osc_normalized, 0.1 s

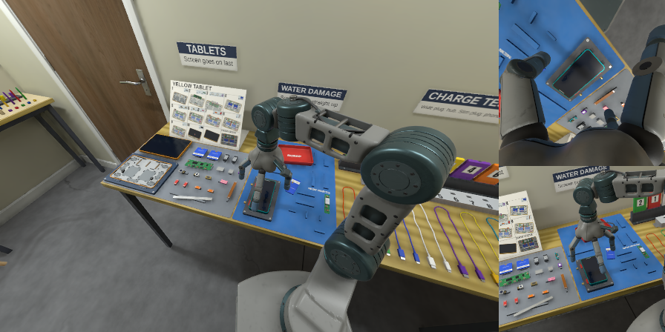R 429 98 135, -1 0 -100, 31 95 0, 145, tips 0 -81 158, 124 0 138, 0 82 158, -124 0 138. Base. Camera 21 161 632, 70 -2 -72, -3 -100 0

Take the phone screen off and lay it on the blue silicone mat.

[0.006, -0.003, -0.014, 0.000, 0.000, 0.000, -0.58, 0.000, 0.024, 0.000, 0.000, 0.000, 0.000, 0.000, -0.024, 0.000, 0.000, 0.000, 0.000, 0.000, 0.000, 0.000]
